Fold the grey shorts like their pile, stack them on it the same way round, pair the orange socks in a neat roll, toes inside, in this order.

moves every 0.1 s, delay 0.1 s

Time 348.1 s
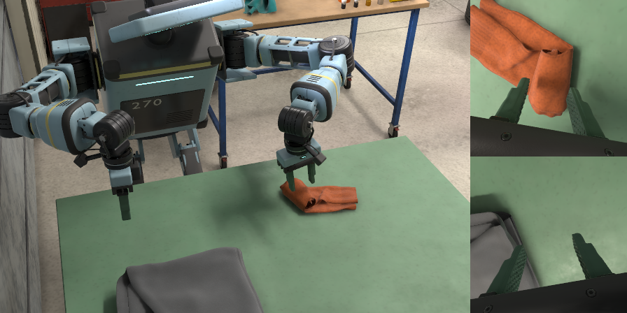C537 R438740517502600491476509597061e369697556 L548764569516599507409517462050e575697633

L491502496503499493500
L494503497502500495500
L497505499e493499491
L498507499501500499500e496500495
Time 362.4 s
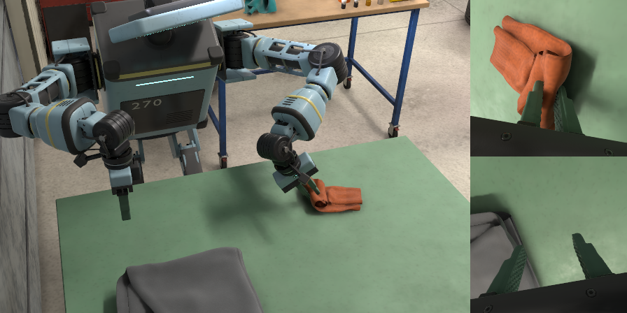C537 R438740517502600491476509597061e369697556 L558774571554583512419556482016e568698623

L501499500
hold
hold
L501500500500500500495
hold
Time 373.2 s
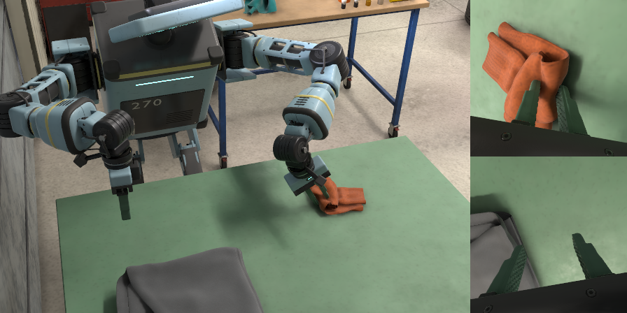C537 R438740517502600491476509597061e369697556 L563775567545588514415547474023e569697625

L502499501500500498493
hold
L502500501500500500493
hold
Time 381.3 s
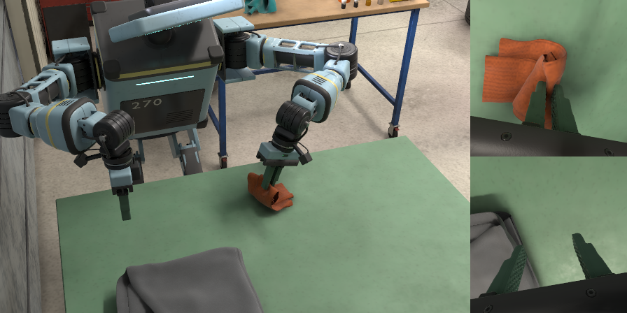C537 R438740517502600491476509597061e369697556 L525765568469594484416466457009e581705642

L499500500
hold
hold
L503501502498502504500
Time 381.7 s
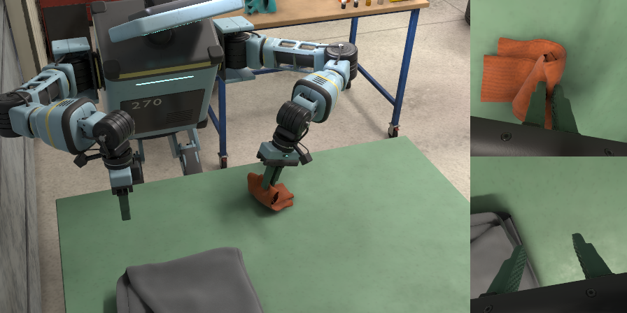C537 R438740517502600491476509597061e369697556 L525765568469594484416466457009e581705642

L507502503496504509500
L509502504495504510500
L508502503496504510504
L507503503496504510500
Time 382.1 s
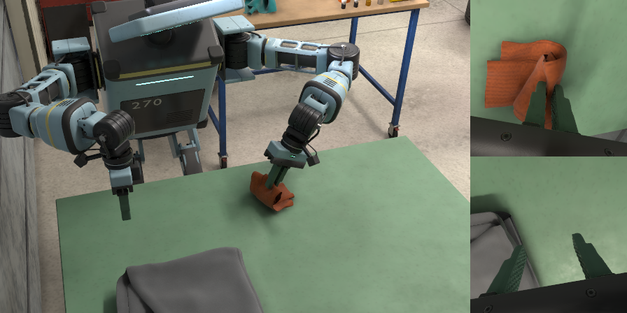C537 R438740517502600491476509597061e369697556 L527766569458589481419454464009e583709648

L507502503496504510500
L508502503496504509500
L507502503497504509500
L507503503497504509500
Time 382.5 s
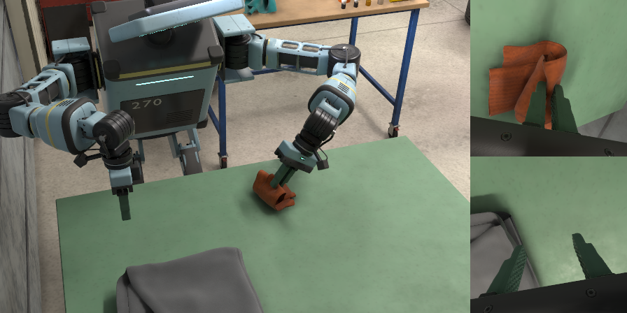C537 R438740517502600491476509597061e369697556 L531767570445581479425441472009e585713654

L507503503497504509500
L507503503498503508500
L506502502498503508500
L506502502498504508500
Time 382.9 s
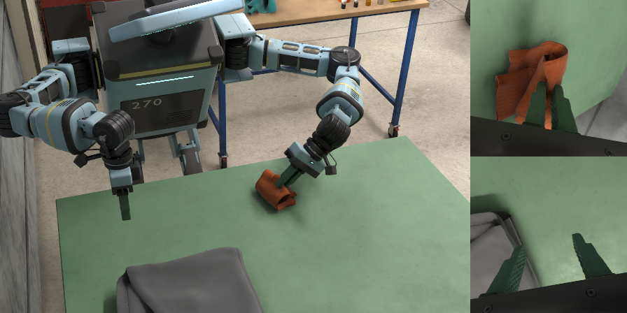C537 R438740517502600491476509597061e369697556 L534768572434572479432431478009e586717658

L506503502497504508500
L506503502497503508500
L506503502498503508500
L506503501499503507500
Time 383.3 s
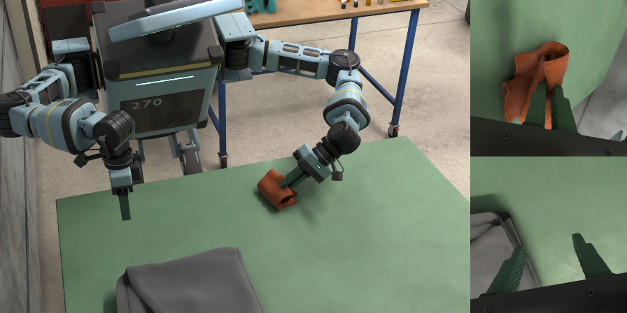C537 R438740517502600491476509597061e369697556 L537769573424562480440422484009e586720659

L505503501499503507500
L503502501
hold
L500499500499500500500
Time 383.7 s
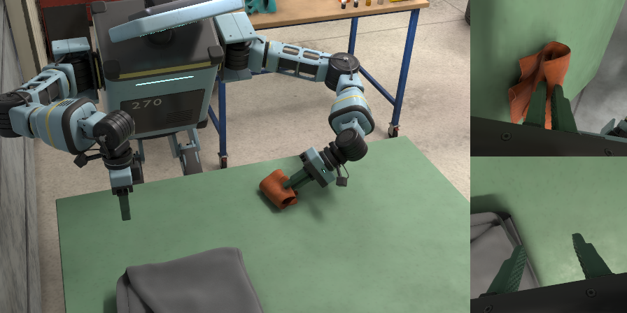C537 R438740517502600491476509597061e369697556 L538770573419556482446417487009e585722658

hold
hold
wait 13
L503501501500500501500e500498498
L506502502500501502500e500499499
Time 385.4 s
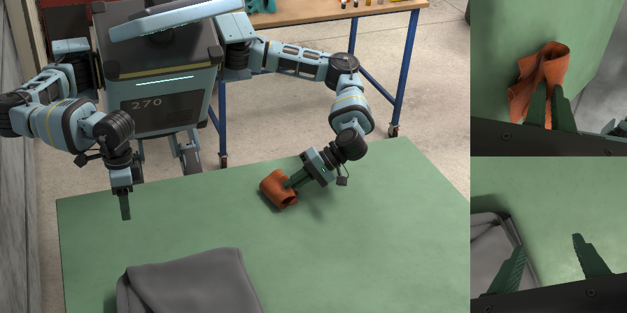C537 R438740517502600491476509597061e369697556 L538770573419556481446417488009e585722659

L507501502
L506502502500501501500
L507501502499501501500
L506501502500501502500
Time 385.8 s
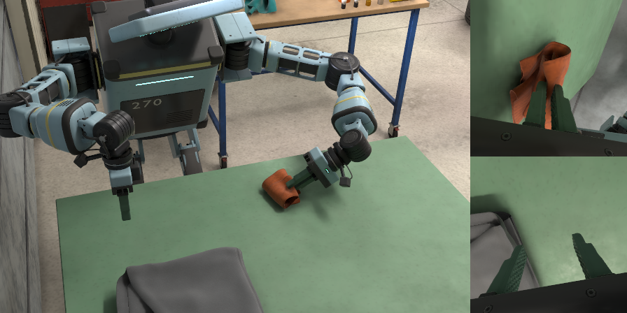C537 R438740517502600491476509597061e369697556 L541771574418554482447416488009e585722659

L506500502
L506501501
L506501502499501501500
L506501502
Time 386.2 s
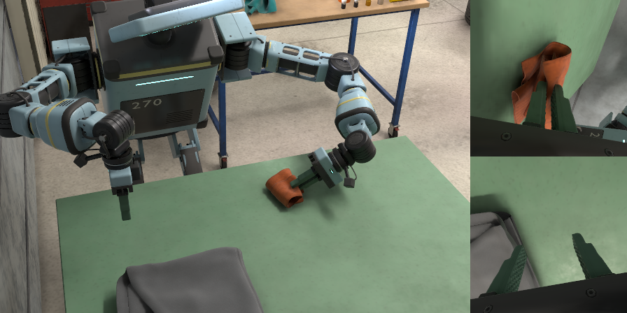C537 R438740517502600491476509597061e369697556 L544771575417553483449415489009e585723659

L506500501
L505500501500501500500
L503500501
hold
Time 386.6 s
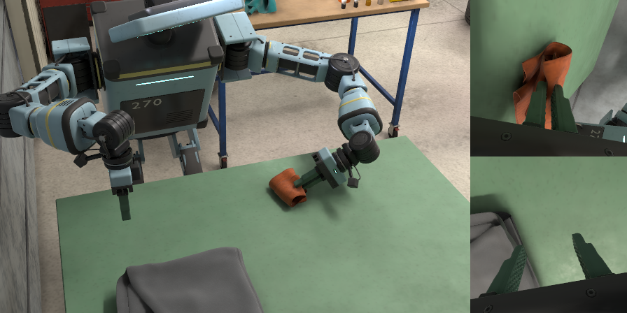C537 R438740517502600491476509597061e369697556 L546771575416552484449414490009e585723659

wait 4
L500500500500500500506
hold
L501500500500500500510
L501499500
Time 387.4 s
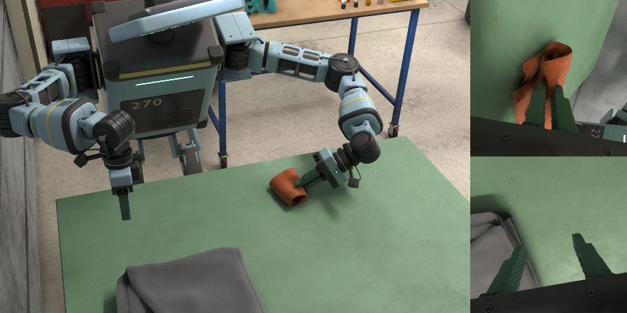C537 R438740517502600491476509597061e369697556 L547771575416552484449414490016e585723659

L501499500500500500497
L501499500
L501499500
L501499500500500500503
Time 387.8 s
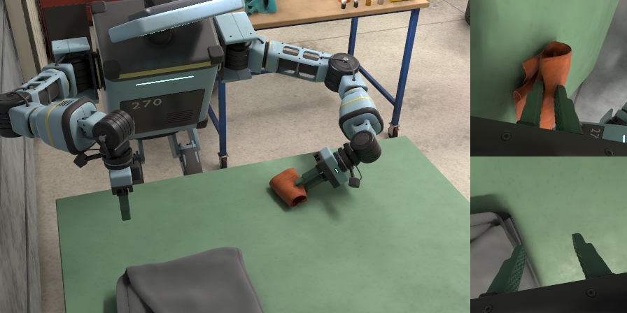C537 R438740517502600491476509597061e369697556 L547771575416552484449414490016e585723659

L502499501500500500507
L502498501
L502498500500500499503
L503498500
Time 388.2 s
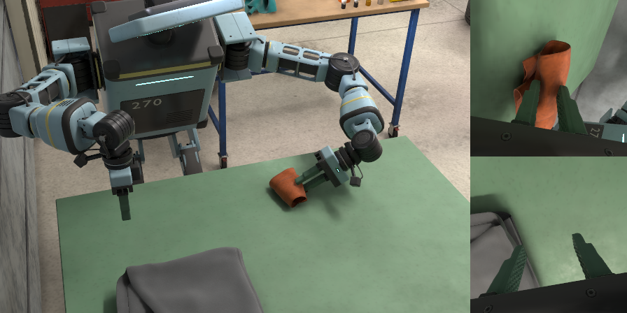C537 R438740517502600491476509597061e369697556 L548770576416552484449415490026e585723659

L504498501501500499503
L504498501501500498500
L505498501500500497504
L506497501500500497500
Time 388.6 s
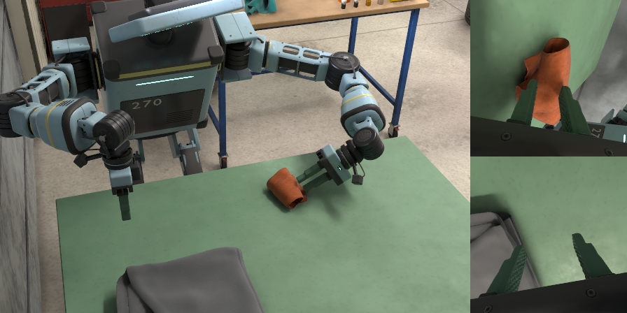C537 R438740517502600491476509597061e369697556 L549769576417554484447416489033e586722659

L506496501501500497503
L506497501501500497500
L506497501501500496503
L506496501501500496500
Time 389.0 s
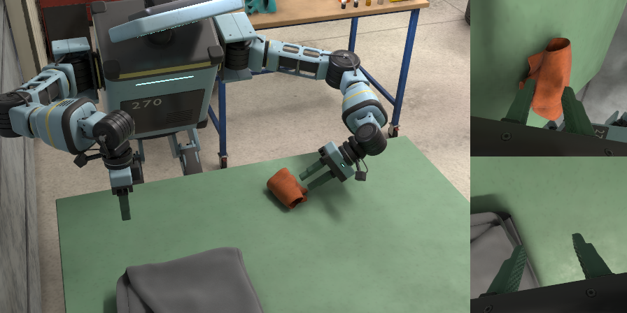C537 R438740517502600491476509597061e369697556 L552768576420558485443419489039e586721660

L505495501501500495504
L505494501501500495500
L504494501501500495503
L504494501501500494500
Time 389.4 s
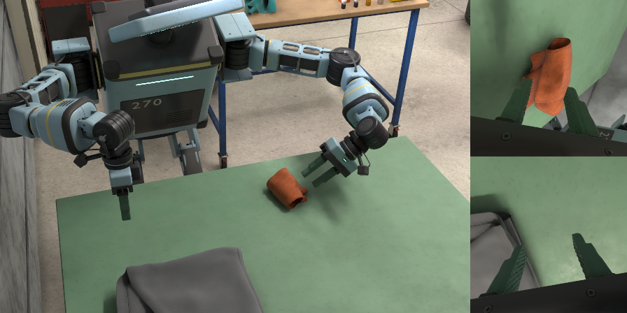C537 R438740517502600491476509597061e369697556 L555765577425564486437423487046e586719660

L504493501501500494500
L503493501501500495500
L502494501501500495504e501491500
L502493500501500495500
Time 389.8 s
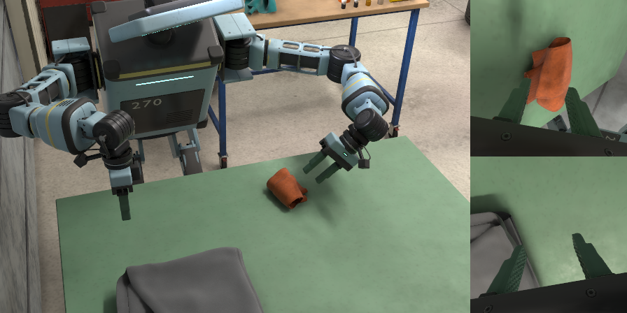C537 R438740517502600491476509597061e369697556 L556762577430570487431429486050e586717661

L503491500500500495500
L503491501501500495500
L502492501501500495504
L501492500501500495500
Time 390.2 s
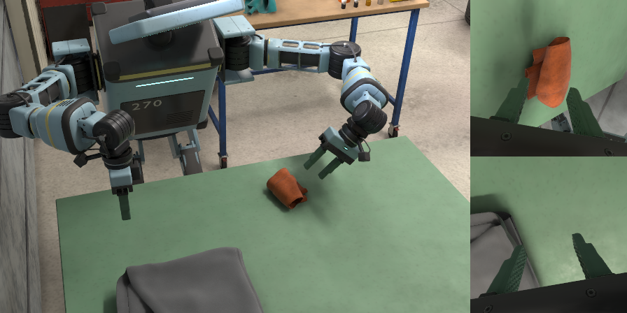C537 R438740517502600491476509597061e369697556 L557759577436576488426435485054e587713661

L501494500501500496500
L500497500
hold
hold
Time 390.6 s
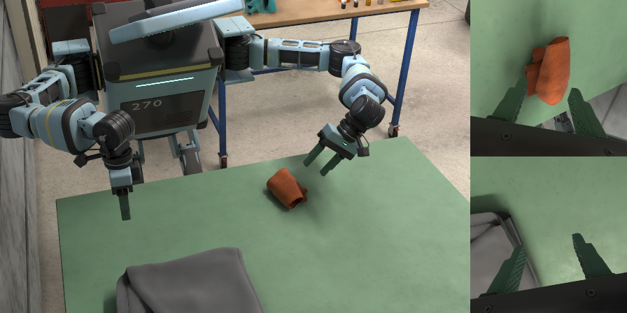C537 R438740517502600491476509597061e369697556 L557757577440579489423438485054e587712661

L495499500501499495500
L489498500502497490500
L486497500502497488500
L487498500502497487500
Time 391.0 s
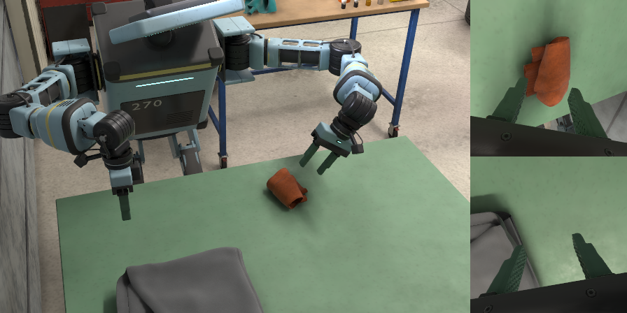C537 R438740517502600491476509597061e369697556 L554756577448584489418447482054e587711661

L488499500503497487500
L488500499503497488500
L488500498503497488500
L488501497503497488500
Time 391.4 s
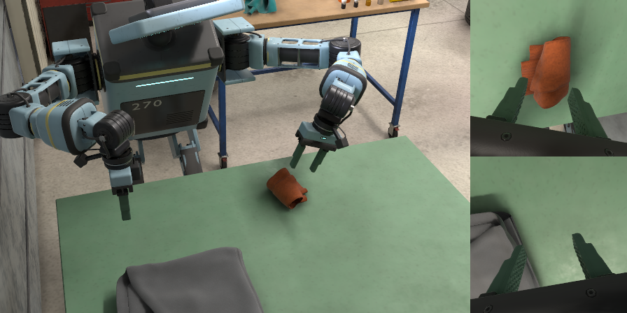C537 R438740517502600491476509597061e369697556 L549756577465593491410464476054e586708658

L487502496504497488500
L487503496505496487500
L486503495505496486500
L486504495505495485500e488487472
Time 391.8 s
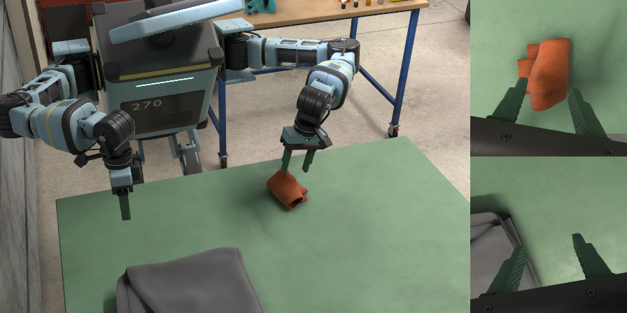C537 R438740517502600491476509597061e369697556 L543757575484599496406484469054e583705650

L485506495505495485500
L485506495504496486500
L487507495505496487500
L490507496505496488500
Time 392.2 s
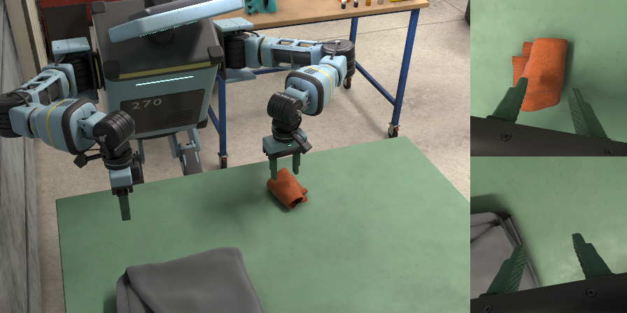C537 R438740517502600491476509597061e369697556 L536759573506600503407507463054e578701637

L492507497503497490500
L495508498503499492503
L497509499503500495500
L499509500502500496500
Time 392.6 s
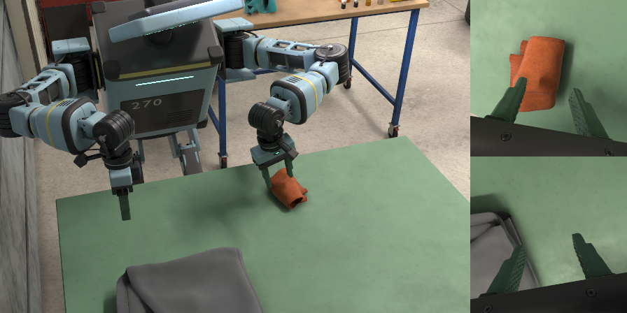C537 R438740517502600491476509597061e369697556 L533763572520597509411522461057e571699627

L500510500501500496500
L500512500501500497500
L500512500501500498500
L500511500501500498500
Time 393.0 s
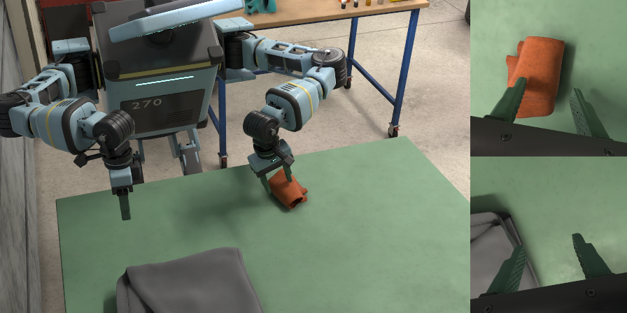C537 R438740517502600491476509597061e369697556 L533767572525596511412528461057e569701624

L500510500501500498500
L500510500501500498500e496501495
L500510500
L500508499500500499500
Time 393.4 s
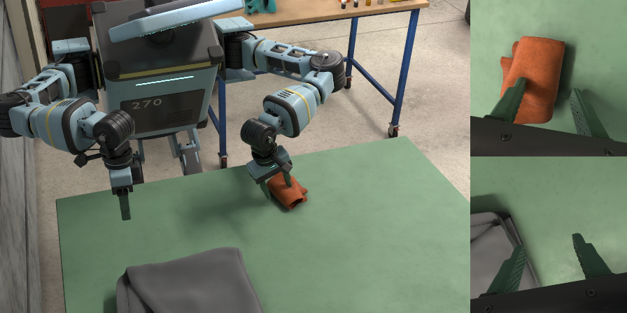C537 R438740517502600491476509597061e369697556 L533772572528595513413531462057e568703622

L501507500501500498500
L501505500501500497493
L502503501501500496500
L502502501502500495493
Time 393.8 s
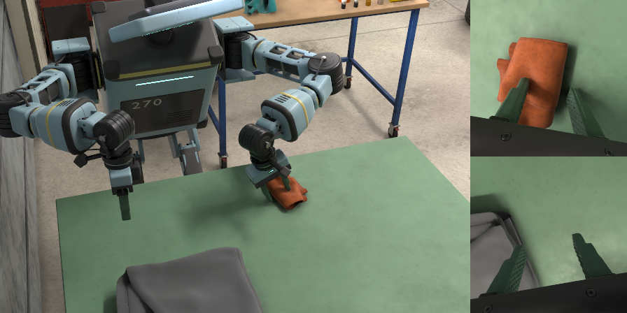C537 R438740517502600491476509597061e369697556 L534775572532594514414534462050e567704620

L503501501503500493500
L505501502504500492493
L505500502503500493500
L505500502503500494493
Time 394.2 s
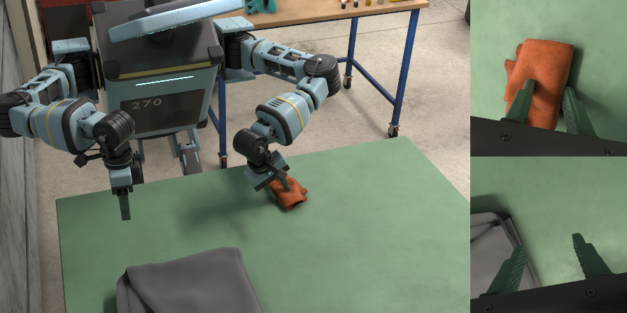C537 R438740517502600491476509597061e369697556 L535775573541589518418545464037e564704617

L504500502502500495500
L503500501502500496493
L503500501502500496500
L503500501501500497493
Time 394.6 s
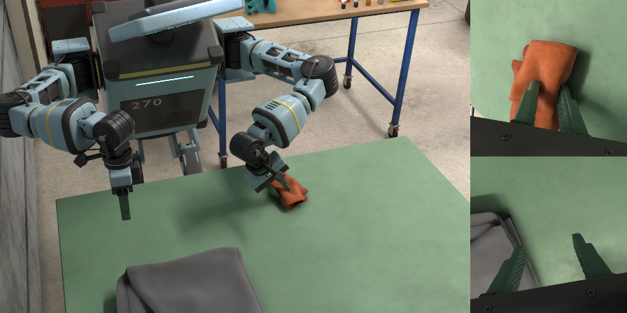C537 R438740517502600491476509597061e369697556 L537774574548585521422552466024e562703615

L503499501
L502499501501500499493
L502500501
L501501501500500500493
